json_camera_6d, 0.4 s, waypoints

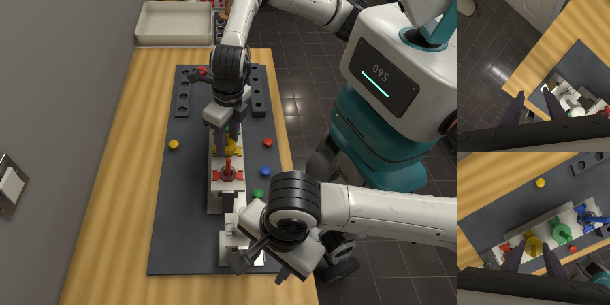R -5 -20 785, -2 61 79, 56 -65 51, 46. L 75 218 569, -2 61 79, -76 -53 39, 50. Base. Camera 777, 2 -61 -79
{"right": {"position": [-0.005, -0.020, 0.785], "rotation": [-0.825, -0.455, 0.335, 0.565, -0.647, 0.512], "gripper": 0.046}, "left": {"position": [0.075, 0.218, 0.569], "rotation": [-0.654, 0.592, -0.471, -0.757, -0.525, 0.390], "gripper": 0.050}, "base": [0.000, 0.000, 0.000]}

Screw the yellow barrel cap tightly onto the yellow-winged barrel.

{"right": {"position": [-0.005, -0.019, 0.787], "rotation": [-0.624, -0.624, 0.471, 0.782, -0.486, 0.391], "gripper": 0.036}, "left": {"position": [0.075, 0.218, 0.569], "rotation": [-0.654, 0.593, -0.470, -0.757, -0.525, 0.390], "gripper": 0.050}, "base": [0.000, 0.000, 0.000]}
